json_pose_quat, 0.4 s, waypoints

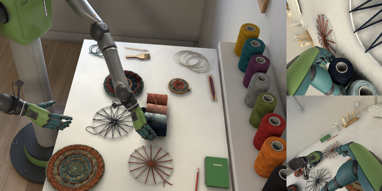R 491 -287 267, 23 84 -50, 96 -28 -2, 96, tips 15 -12 123, 21 106 124, 4 106 125, -13 107 122, -28 104 102. L 762 -5 41, 62 48 -62, -45 87 22, 75, tips 15 -2 124, 21 -91 126, 4 -92 125, -12 -92 121, -28 -93 108. Camera 1244 -955 1408, -34 59 -73, 85 53 4
{"right": {"position": [0.491, -0.287, 0.267], "rotation": [0.308, -0.695, -0.515, -0.396], "gripper": 0.096, "thumb": [0.015, -0.012, 0.123], "index": [0.021, 0.106, 0.124], "middle": [0.004, 0.106, 0.125], "ring": [-0.013, 0.107, 0.122], "little": [-0.028, 0.104, 0.102]}, "left": {"position": [0.762, -0.005, 0.041], "rotation": [0.387, -0.170, 0.885, 0.196], "gripper": 0.075, "thumb": [0.015, -0.002, 0.124], "index": [0.021, -0.091, 0.126], "middle": [0.004, -0.092, 0.125], "ring": [-0.012, -0.092, 0.121], "little": [-0.028, -0.093, 0.108]}}

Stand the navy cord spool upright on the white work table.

{"left": {"position": [0.762, -0.005, 0.040], "gripper": 0.062, "index": [0.021, -0.081, 0.126], "middle": [0.004, -0.078, 0.125], "ring": [-0.012, -0.079, 0.121], "little": [-0.027, -0.081, 0.109]}}
